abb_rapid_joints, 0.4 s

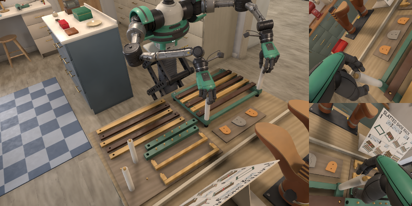R joints 84 41 -73 87 47 -81 64, 635 -209 188, -1 0 -100, 94 -34 -1, 32, tips 15 23 124, 24 71 125, 6 70 125, -10 41 62, -22 40 57. L joints 103 46 -101 82 88 -49 12, 636 189 188, -1 1 -100, -90 44 2, 33, tips 15 -23 124, 24 -70 126, 6 -71 125, -10 -41 63, -21 -40 57. Torso joints 247. Base. Camera 1184 -773 839, -68 35 -65, 53 84 -11
T_ROB_R: MoveAbsJ [83.7,41.0,-73.2,87.0,46.7,-81.3,64.2], vmax, fine, tool0;
T_ROB_R: g_MoveTo 32.1;
T_ROB_R: Set_thumb [15.1,23.4,124.3];
T_ROB_R: Set_index [23.6,71.0,125.2];
T_ROB_R: Set_middle [6.1,70.1,125.2];
T_ROB_R: Set_ring [-10.1,40.9,61.8];
T_ROB_R: Set_little [-22.2,40.1,56.9];
T_ROB_L: MoveAbsJ [103.2,46.1,-100.6,82.1,87.7,-49.0,11.9], vmax, fine, tool0;
T_ROB_L: g_MoveTo 33.1;
T_ROB_L: Set_thumb [15.0,-22.8,124.2];
T_ROB_L: Set_index [24.0,-70.5,125.7];
T_ROB_L: Set_middle [6.4,-71.3,125.3];
T_ROB_L: Set_ring [-10.1,-40.6,63.5];
T_ROB_L: Set_little [-21.5,-39.6,56.8];
Set_torso [246.6];
Set_base [0.0,0.0,0.0];

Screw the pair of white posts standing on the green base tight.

T_ROB_R: MoveAbsJ [80.6,46.7,-68.3,82.5,71.2,-62.3,11.3], vmax, fine, tool0;
T_ROB_R: g_MoveTo 32.0;
T_ROB_R: Set_thumb [14.9,23.6,124.3];
T_ROB_R: Set_index [23.6,70.7,125.3];
T_ROB_R: Set_middle [6.0,69.9,125.2];
T_ROB_R: Set_ring [-10.1,40.8,64.6];
T_ROB_R: Set_little [-21.8,39.9,58.2];
T_ROB_L: MoveAbsJ [104.4,39.3,-102.5,86.1,61.5,-68.8,71.7], vmax, fine, tool0;
T_ROB_L: g_MoveTo 33.0;
T_ROB_L: Set_thumb [14.8,-23.0,124.2];
T_ROB_L: Set_index [24.0,-70.4,125.8];
T_ROB_L: Set_middle [6.5,-71.1,125.3];
T_ROB_L: Set_ring [-10.1,-40.6,65.9];
T_ROB_L: Set_little [-21.5,-39.6,58.4];
Set_torso [247.8];
Set_base [0.1,0.1,0.0];
